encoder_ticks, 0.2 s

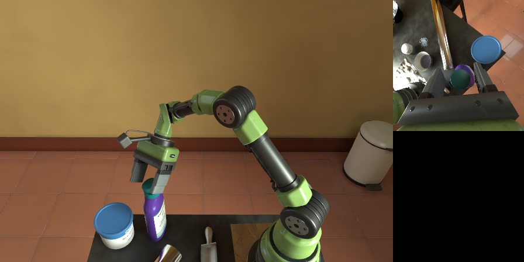R joints 38 41 86 20 82 47, 339 -122 221, 30 58 -76, 79 -60 -14, 60. Camera 218 352 799, 0 -76 -65, -100 0 0
2482,2509,3026,2274,2980,2584,60

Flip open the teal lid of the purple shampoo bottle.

2484,2477,3073,2318,2928,2480,60
